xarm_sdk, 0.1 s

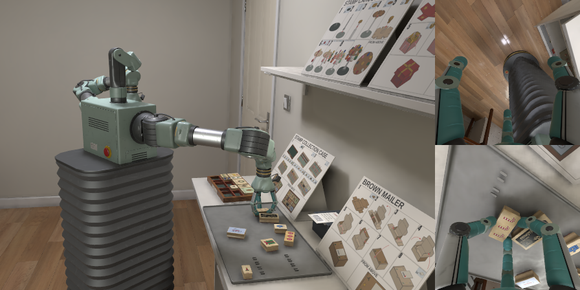R 399 -434 852, 0 0 -100, -57 -82 0, 41, tips 0 -30 147, 23 14 146, -24 15 146. L 303 330 1114, 0 0 -100, 76 -65 0, 142, tips 0 82 147, 71 -41 147, -71 -41 147. Base. Camera -797 -1339 1507, 69 68 -25, 70 -71 2
right.set_servo_cartesian([399.4, -433.9, 852.4, 179.8, -0.1, -34.6])
right.set_gripper_position(244)
right.move_thumb(0.0, -30.4, 146.5)
right.move_index(22.8, 14.0, 146.4)
right.move_middle(-24.1, 14.5, 146.4)
left.set_servo_cartesian([303.2, 330.0, 1114.1, 179.8, 0.2, 49.7])
left.set_gripper_position(850)
left.move_thumb(0.0, 82.0, 146.6)
left.move_index(71.1, -41.0, 146.5)
left.move_middle(-71.1, -41.0, 146.5)
base.move(0.0, 0.0, 0.0)

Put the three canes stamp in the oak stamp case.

right.set_servo_cartesian([399.9, -433.3, 856.1, 179.8, -0.2, -34.6])
right.set_gripper_position(137)
right.move_thumb(0.0, -22.9, 144.7)
right.move_index(18.3, 10.0, 144.0)
right.move_middle(-17.6, 10.1, 144.3)
left.set_servo_cartesian([303.4, 329.9, 1114.1, 179.8, 0.2, 49.7])
base.move(0.0, -0.1, 0.0)
